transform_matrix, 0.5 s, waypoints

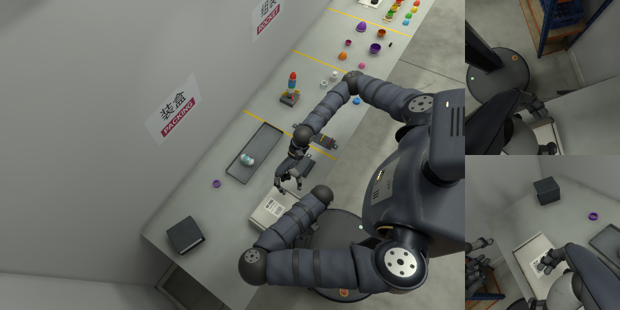R 362 12 980, -55 45 -70, 83 44 -36, 45, tips 15 17 124, 23 76 126, 6 77 125, -9 40 66, -22 39 59. L 320 162 972, 70 33 -64, 71 -15 69, 45, tips 15 -17 124, 24 -77 125, 6 -77 126, -10 -40 66, -21 -39 59. Camera 328 412 2030, 26 -38 -89, -90 -42 -9
right matrix: -0.147 0.825 -0.545 0.362 0.775 0.439 0.455 0.012 0.615 -0.355 -0.704 0.980; gripper: 0.045; thumb: 0.015 0.017 0.124; index: 0.023 0.076 0.126; middle: 0.006 0.077 0.125; ring: -0.009 0.040 0.066; little: -0.022 0.039 0.059
left matrix: -0.131 0.707 0.695 0.320 0.931 -0.154 0.332 0.162 0.342 0.690 -0.638 0.972; gripper: 0.045; thumb: 0.015 -0.017 0.124; index: 0.024 -0.077 0.125; middle: 0.006 -0.077 0.126; ring: -0.010 -0.040 0.066; little: -0.021 -0.039 0.059

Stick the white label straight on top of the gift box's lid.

right matrix: -0.148 0.821 -0.551 0.358 0.774 0.443 0.453 0.007 0.616 -0.360 -0.701 0.982; index: 0.023 0.077 0.126; middle: 0.007 0.077 0.125; little: -0.021 0.039 0.059
left gripper: 0.044
